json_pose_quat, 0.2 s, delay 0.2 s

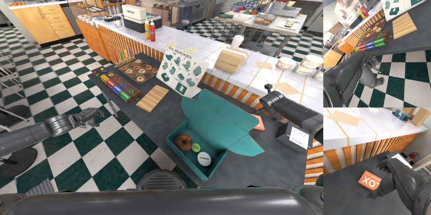R 448 -659 92, 26 -7 -96, -23 -97 1, 90, tips 15 -6 124, 21 100 126, 4 99 125, -12 99 121, -27 98 106. L 419 359 106, 17 -3 -98, -97 17 -17, 45, tips 15 -17 124, 21 -77 125, 4 -77 125, -13 -77 122, -27 -80 110. Base. Head -1 51. Camera 68 -2 657, 62 -1 -78, -2 -100 0
{"right": {"position": [0.448, -0.659, 0.092], "rotation": [0.020, 0.984, -0.115, 0.137], "gripper": 0.090, "thumb": [0.015, -0.006, 0.124], "index": [0.021, 0.100, 0.126], "middle": [0.004, 0.099, 0.125], "ring": [-0.012, 0.099, 0.121], "little": [-0.027, 0.098, 0.106]}, "left": {"position": [0.419, 0.359, 0.106], "rotation": [0.055, -0.639, 0.764, -0.067], "gripper": 0.045, "thumb": [0.015, -0.017, 0.124], "index": [0.021, -0.077, 0.125], "middle": [0.004, -0.077, 0.125], "ring": [-0.013, -0.077, 0.122], "little": [-0.027, -0.080, 0.110]}, "base": [0.000, 0.000, 0.000], "head": [-0.021, 0.893]}

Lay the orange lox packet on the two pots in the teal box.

{"right": {"position": [0.447, -0.673, 0.083], "rotation": [0.021, 0.979, -0.154, 0.135], "index": [0.021, 0.099, 0.126], "ring": [-0.012, 0.100, 0.121], "little": [-0.028, 0.100, 0.105]}, "left": {"thumb": [0.015, -0.016, 0.124], "index": [0.021, -0.076, 0.125], "middle": [0.004, -0.078, 0.125]}, "head": [-0.019, 0.893]}
